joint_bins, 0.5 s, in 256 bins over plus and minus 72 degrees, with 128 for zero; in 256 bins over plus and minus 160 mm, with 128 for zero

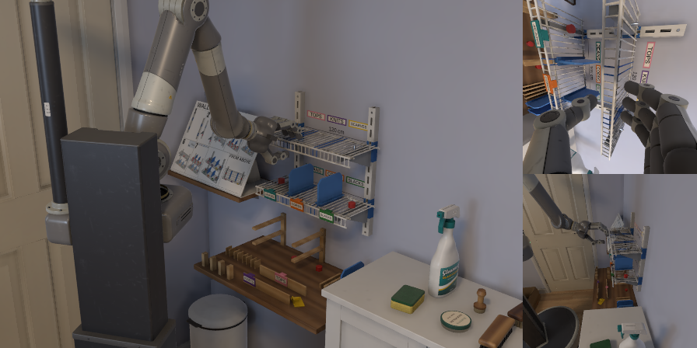R joints 38 17 17 141 29 -51 2, 584 -256 514, 78 -47 -42, 36 -22 91, 43, tips 0 -34 176, 30 32 178, 0 32 178, -30 32 178. Torso joints 930. Base. Camera -1366 -697 1131, 91 25 -34, 26 -97 0

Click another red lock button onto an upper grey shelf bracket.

128 128 128 128 128 128 128 255 128 86 127 128 195 112 128 171 127 128 191 115 128 128 128 128
